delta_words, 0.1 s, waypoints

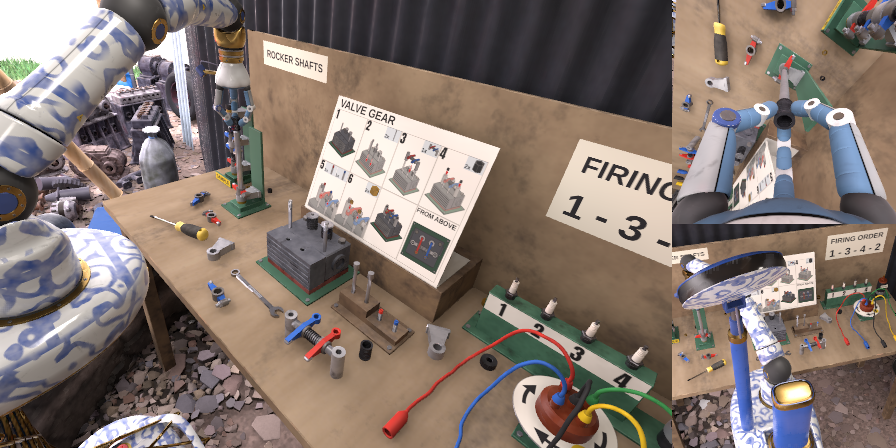R -250 331 1000, -1 100 0, 71 1 70, 19, tips 0 -17 146, 15 9 146, -15 9 146. Base. Camera 609, 4 54 84, 100 -7 0

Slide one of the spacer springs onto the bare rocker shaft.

R down 30 tipright 1 close 14t500512494i485492492m516491492 B500500500
